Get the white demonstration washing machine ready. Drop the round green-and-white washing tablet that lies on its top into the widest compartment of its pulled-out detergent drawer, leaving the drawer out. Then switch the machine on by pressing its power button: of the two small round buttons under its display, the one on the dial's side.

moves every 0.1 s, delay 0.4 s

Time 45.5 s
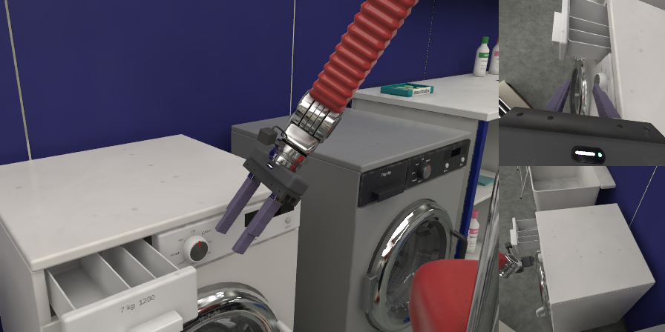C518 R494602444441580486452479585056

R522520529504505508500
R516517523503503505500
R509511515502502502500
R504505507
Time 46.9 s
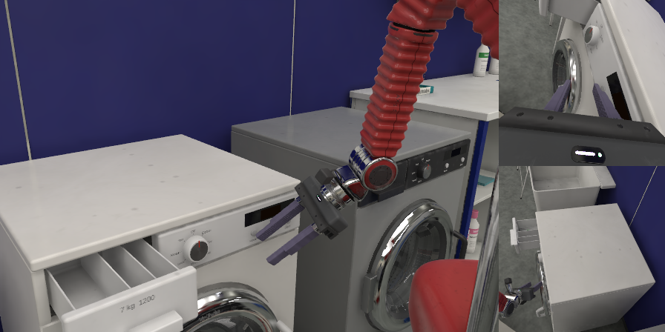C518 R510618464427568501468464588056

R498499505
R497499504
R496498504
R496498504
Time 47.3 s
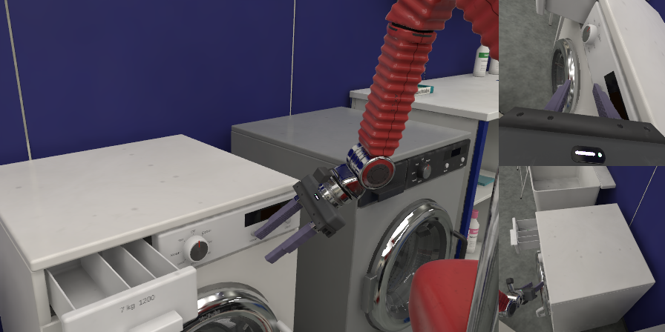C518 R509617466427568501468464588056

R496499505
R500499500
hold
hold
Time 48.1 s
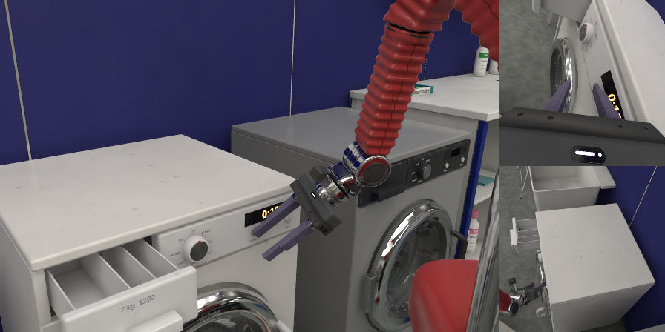C518 R508617467427568501468464588056

R508498490
R514495482
R519491475
R522485471
R523481470
R519481474
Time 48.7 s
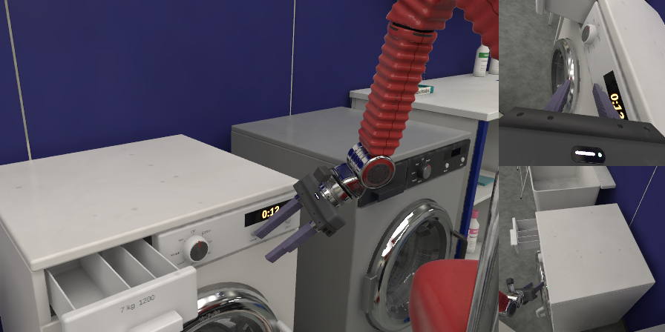C518 R510617465427568501468464588056

R514483481
R509488489
R505493494
R502497497499500500500
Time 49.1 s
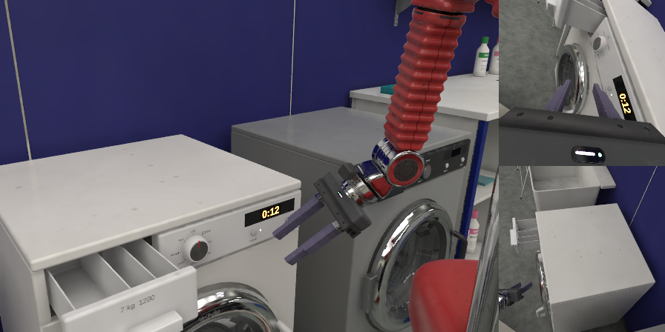C518 R519611453427568501468464588056

hold
hold
hold
hold
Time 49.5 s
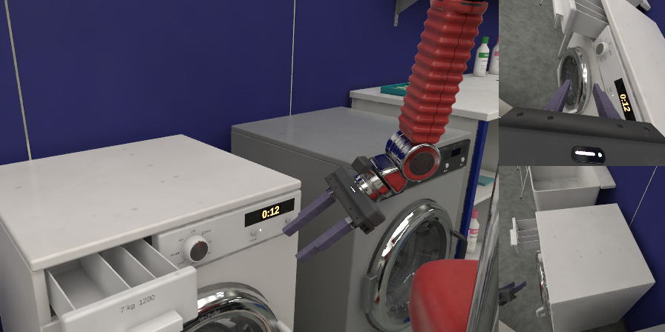C518 R523606448427568501468464588056

hold
hold
hold
hold
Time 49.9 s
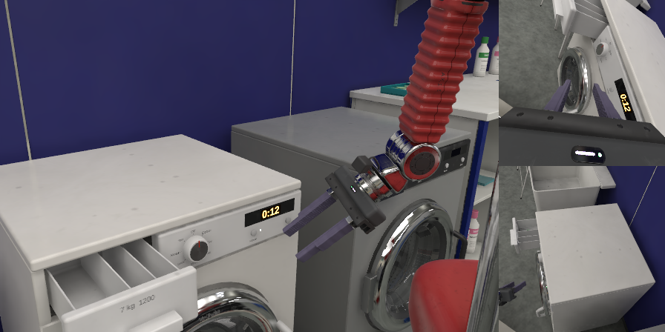C518 R523606448427568501468465588056

hold
hold
hold
hold
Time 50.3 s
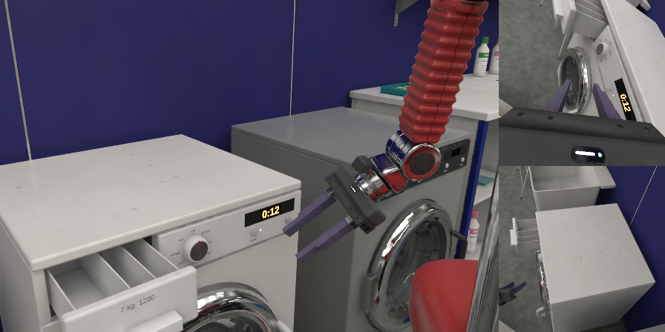C518 R523606448427568501468465588056

done
